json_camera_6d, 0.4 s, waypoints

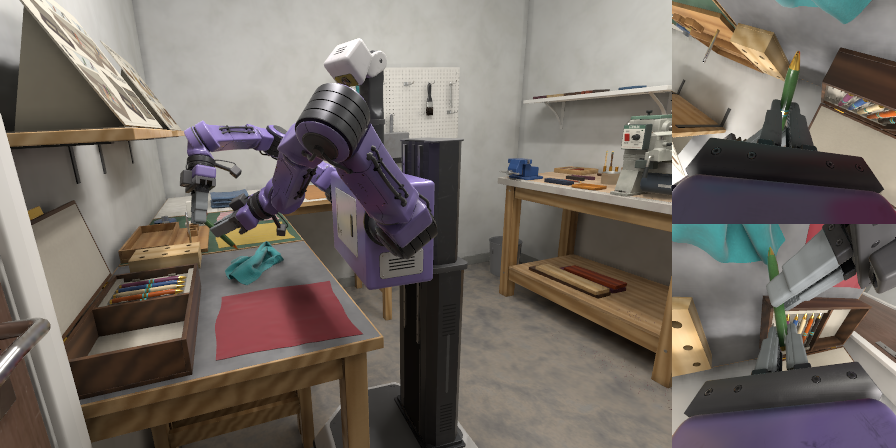R -340 -15 906, 3 98 -19, 59 -17 -79, 12. L -295 12 923, -85 39 36, -11 54 -83, 12. Base. Camera 376, -5 -97 -26
{"right": {"position": [-0.340, -0.015, 0.906], "rotation": [0.804, 0.094, 0.587, 0.594, -0.170, -0.787], "gripper": 0.012}, "left": {"position": [-0.295, 0.012, 0.923], "rotation": [0.521, 0.745, 0.416, -0.107, 0.540, -0.835], "gripper": 0.012}, "base": [0.000, 0.000, 0.000]}

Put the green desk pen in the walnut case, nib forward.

{"right": {"position": [-0.339, -0.015, 0.906], "rotation": [0.807, 0.085, 0.585, 0.590, -0.174, -0.788], "gripper": 0.030}, "left": {"position": [-0.297, 0.013, 0.924], "rotation": [0.521, 0.746, 0.415, -0.108, 0.540, -0.835], "gripper": 0.006}, "base": [0.000, 0.000, 0.000]}
